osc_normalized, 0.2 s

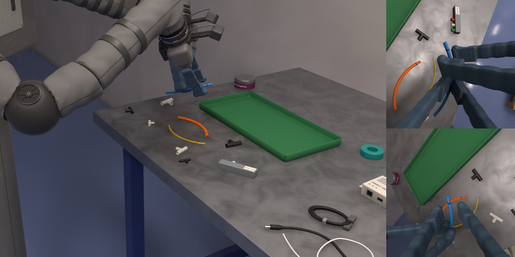R 573 79 1005, 21 52 -83, 30 -84 -45, 26. L 531 91 989, 23 -46 -86, -39 -85 35, 3. Camera 869 -1079 1446, -23 88 -42, 96 27 3

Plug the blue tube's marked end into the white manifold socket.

[0.006, 0.004, 0.002, 0.000, 0.000, 0.000, 0.59, 0.000, 0.000, 0.000, 0.000, 0.000, 0.000, 1.00]
